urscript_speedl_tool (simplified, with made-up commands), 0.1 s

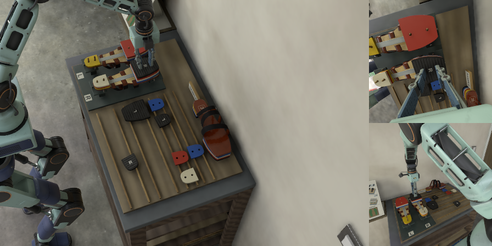R -82 1469 1203, 0 100 0, 92 0 39, 32. Base. Camera 1612, 4 84 54, 100 -5 0

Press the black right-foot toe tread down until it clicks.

speedl(in_tool([0.001, 0.000, 0.048, 0.00, 0.00, 0.00]), a=5)
rq_move(196)
set_base([0.000, 0.000, 0.00])
